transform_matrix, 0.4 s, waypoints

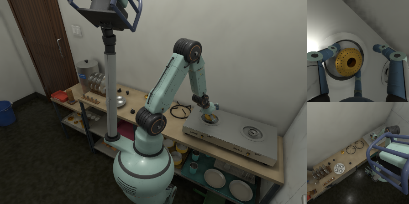R 452 -213 126, 58 -28 -77, -6 -95 31, 92, tips 0 -56 147, 43 25 147, -49 29 147. Base. Camera -596 -346 917, 70 41 -58, 51 -86 1
matrix: 0.815 -0.060 0.577 0.452 0.131 -0.950 -0.284 -0.213 0.565 0.307 -0.766 0.126; gripper: 0.092; thumb: 0.000 -0.056 0.147; index: 0.043 0.025 0.147; middle: -0.049 0.029 0.147
base: 0.000 0.000 0.000

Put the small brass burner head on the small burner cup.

matrix: 0.815 -0.060 0.577 0.452 0.131 -0.950 -0.284 -0.212 0.565 0.307 -0.766 0.131; gripper: 0.093; thumb: 0.000 -0.054 0.147; index: 0.047 0.026 0.147; middle: -0.047 0.027 0.147
